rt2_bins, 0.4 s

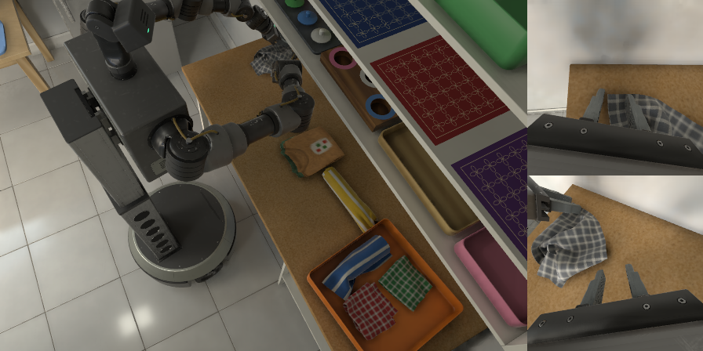R 670 54 895, 50 35 -79, 58 -82 0, 37. L 797 252 860, 62 -26 -74, -39 -92 0, 37. Base. Camera -63 -752 2175, 27 35 -90, 82 -57 2

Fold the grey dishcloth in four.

0 128 128 128 128 128 128 169 129 129 129 128 128 128 169 128 128 128
